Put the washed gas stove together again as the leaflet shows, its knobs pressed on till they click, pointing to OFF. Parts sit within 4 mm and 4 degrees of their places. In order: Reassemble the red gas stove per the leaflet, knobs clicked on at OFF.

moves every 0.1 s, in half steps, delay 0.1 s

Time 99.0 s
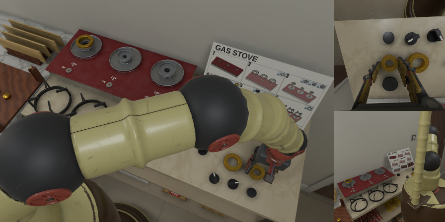C560 R584727315500600500407500538055e516580291

hold
hold
hold
R496478500
R489460506
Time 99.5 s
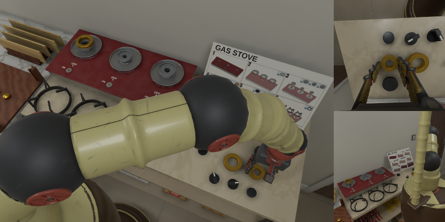C560 R584726315500600500407500538054e516579291

R470448528
R443452549
R427460567
R420468575
R420474575
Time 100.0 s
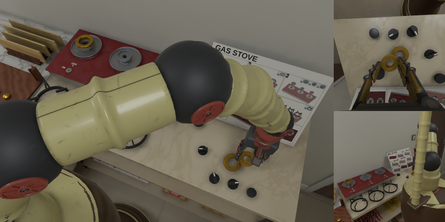C560 R569715329501600500407501538054e507566299

R419476573
R419476573
R420472575
R420472575
R419474573
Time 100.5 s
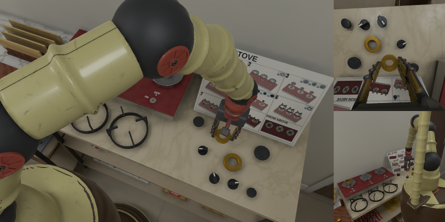C560 R548709348501600500407501538054e494558310

R419474573
R420474575
R420474575
R420474575
R420474575
